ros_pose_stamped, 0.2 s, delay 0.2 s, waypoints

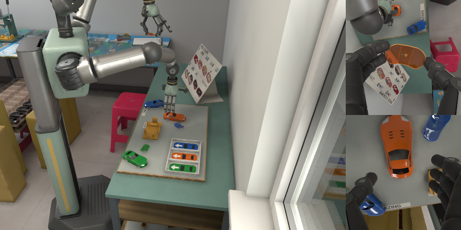R 566 4 104, -2 -4 -100, -45 -89 4, 84, tips 0 -52 145, 23 50 147, 0 50 147, -23 50 147. L 486 116 514, 12 -6 -99, -79 60 -13, 58, tips 0 41 145, 23 -29 147, 0 -34 147, -23 -90 139. Base. Camera 223 -1397 995, 20 81 -55, 97 -23 2
right_pose: {position: {x: 0.5656, y: 0.0042, z: 0.1038}, orientation: {x: 0.972, y: -0.233, z: -0.004, w: 0.022}}
right_gripper: {position: 0.0840}
right_thumb: {thumb_x: 0.0000, thumb_y: -0.0518, thumb_z: 0.1448}
right_index: {index_x: 0.0230, index_y: 0.0499, index_z: 0.1465}
right_middle: {middle_x: 0.0000, middle_y: 0.0499, middle_z: 0.1465}
right_ring: {ring_x: -0.0230, ring_y: 0.0499, ring_z: 0.1465}
left_pose: {position: {x: 0.4859, y: 0.1162, z: 0.5138}, orientation: {x: -0.446, y: 0.893, z: -0.052, w: 0.039}}
left_gripper: {position: 0.0576}
left_thumb: {thumb_x: 0.0000, thumb_y: 0.0411, thumb_z: 0.1447}
left_index: {index_x: 0.0230, index_y: -0.0291, index_z: 0.1466}
left_middle: {middle_x: 0.0000, middle_y: -0.0342, middle_z: 0.1466}
left_ring: {ring_x: -0.0230, ring_y: -0.0899, ring_z: 0.1389}
base: {forward: 0.0000, left: 0.0000, turn_left: 0.000}

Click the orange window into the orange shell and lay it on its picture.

right_pose: {position: {x: 0.5626, y: 0.0078, z: 0.0697}, orientation: {x: 0.971, y: -0.236, z: -0.004, w: 0.021}}
right_gripper: {position: 0.0712}
right_thumb: {thumb_x: 0.0000, thumb_y: -0.0475, thumb_z: 0.1448}
right_index: {index_x: 0.0230, index_y: 0.0415, index_z: 0.1465}
right_middle: {middle_x: 0.0000, middle_y: 0.0415, middle_z: 0.1465}
right_ring: {ring_x: -0.0230, ring_y: 0.0415, ring_z: 0.1465}
left_pose: {position: {x: 0.4857, y: 0.1161, z: 0.5139}, orientation: {x: -0.446, y: 0.893, z: -0.051, w: 0.039}}
left_gripper: {position: 0.0431}
left_thumb: {thumb_x: 0.0000, thumb_y: 0.0367, thumb_z: 0.1441}
left_index: {index_x: 0.0230, index_y: -0.0265, index_z: 0.1466}
left_middle: {middle_x: 0.0000, middle_y: -0.0314, middle_z: 0.1464}
left_ring: {ring_x: -0.0230, ring_y: -0.0898, ring_z: 0.1390}
base: {forward: 0.0001, left: 0.0000, turn_left: 0.001}
